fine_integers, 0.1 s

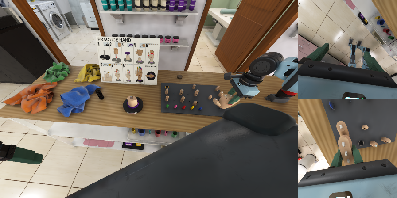R 306 -557 901, 0 0 -100, 87 -48 0, 30. L 327 263 1032, 0 0 -100, 0 -100 0, 110. Base. Head -24 51. Camera 181 -31 1311, 57 -26 -78, -41 -91 0
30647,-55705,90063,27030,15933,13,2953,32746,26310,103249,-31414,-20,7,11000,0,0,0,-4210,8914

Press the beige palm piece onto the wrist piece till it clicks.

31926,-53100,93463,27037,15946,-7,0,32733,26342,103237,-31418,-18,6,11000,-2,8,0,-4215,8913
